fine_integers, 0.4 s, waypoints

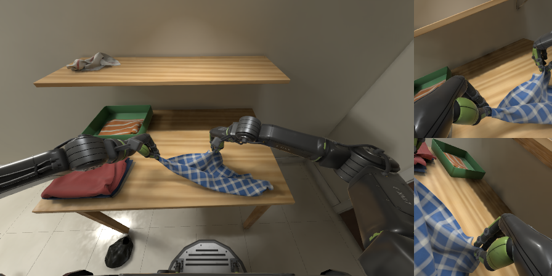R 494 -34 138, 1 11 -99, 84 54 7, 0, tips 16 32 124, 24 45 124, 4 47 126, -12 47 122, -28 49 109. L 417 189 190, 10 -33 -94, -99 0 -10, 0, tips 15 -41 125, 17 -51 126, 4 -46 125, -13 -47 122, -27 -49 110. Base. Head 0 46. Camera 103 1 605, 70 0 -72, 0 -100 0
49399,-3448,13812,-14834,-27203,-1527,0,1581,3234,12389,2386,4495,12376,404,4703,12560,-1233,4689,12164,-2796,4877,10948,41671,18893,19020,20582,-20972,4636,0,1513,-4115,12469,1710,-5107,12557,435,-4574,12493,-1258,-4711,12175,-2722,-4938,10954,0,0,0,-12,8001

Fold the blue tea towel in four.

47880,-6396,18559,-16664,-25964,-1854,0,1734,5651,11444,1884,3442,11832,492,3957,12164,-1203,4646,12144,-2774,4951,10945,42685,18167,23146,20608,-20979,4332,0,1784,-6541,11393,1947,-3655,12033,473,-3978,12211,-1256,-4763,12162,-2707,-5019,10950,-15,1,-1,-12,8006
